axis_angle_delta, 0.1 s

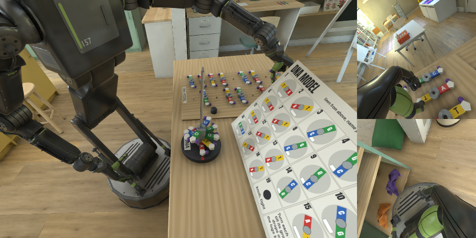R 121 -143 545, 10 87 -48, 43 -47 -77, 96, tips 15 -12 123, 21 106 124, 4 106 125, -13 107 122, -28 104 102. L 645 438 867, 6 -7 -100, -83 -55 -1, 29, tips 15 -25 124, 24 -69 125, 6 -69 125, -10 -41 66, -21 -39 59. Base. Camera 620 -331 1307, -41 57 -71, 85 52 -8

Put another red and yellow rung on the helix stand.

right position: 0.0 0.0 0.0
left position: 0.0 0.0 -0.9; rotation: -0.10 0.07 -0.99 0.5; gripper: 2.9; thumb: 0.0 0.0 0.0; index: 0.0 0.0 0.0; middle: 0.0 0.0 0.0; ring: 0.0 0.0 -0.1; little: -0.1 0.0 0.0
base: 0.0 0.0 0.0
